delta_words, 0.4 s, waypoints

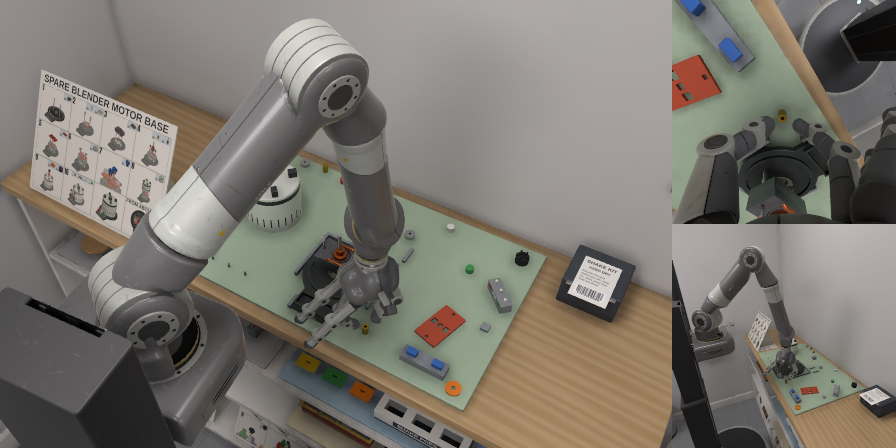R 34 1136 808, -5 100 -1, -94 -5 -33, 23, tips 0 -25 176, 30 124 157, 0 22 178, -30 124 157. Base. Camera 1197, -2 73 68, 100 2 0

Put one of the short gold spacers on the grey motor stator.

R down 26 open 1t500501500i500499500m500500500r500499501
